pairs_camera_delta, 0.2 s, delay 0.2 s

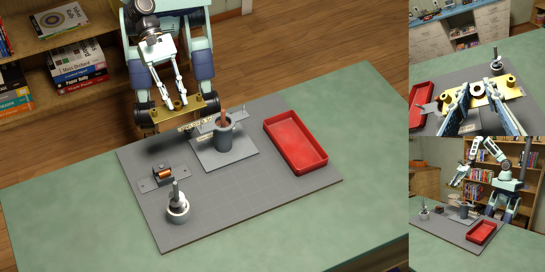R -79 -99 1580, 36 93 -5, -91 33 -24, 29. Base. Camera 1388, -3 -64 -77

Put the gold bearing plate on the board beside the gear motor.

position x=-81 y=+30 z=+16 rotation rx=-0.2 ry=+0.1 rz=+0.3 grip=-28 | base forward=+0 left=+0 turn_left=+0.0
